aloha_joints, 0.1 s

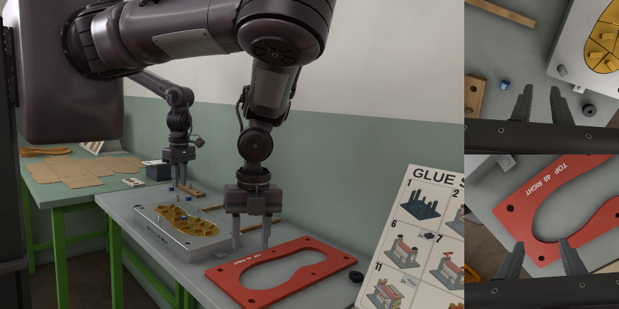R joints 107 78 -131 131 -69 -13 79, 309 -303 94, 0 0 -100, 86 -51 0, 48. L joints 96 45 -117 111 -67 -4 -101, 417 187 91, 0 0 -100, -97 -25 0, 24. Torso joints 822. Base. Camera -118 -775 399, 61 77 -19, 79 -61 3
[1.674, 0.782, -2.042, 1.944, -1.169, -0.075, -1.764, 0.22, 1.867, 1.364, -2.291, 2.281, -1.196, -0.228, 1.382, 0.43, 0.822, 0.000, 0.000, 0.000]

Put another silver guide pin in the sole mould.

[1.723, 0.832, -2.088, 1.843, -1.152, -0.009, -1.912, 0.29, 1.867, 1.363, -2.291, 2.280, -1.196, -0.228, 1.382, 0.43, 0.822, 0.000, 0.000, 0.000]
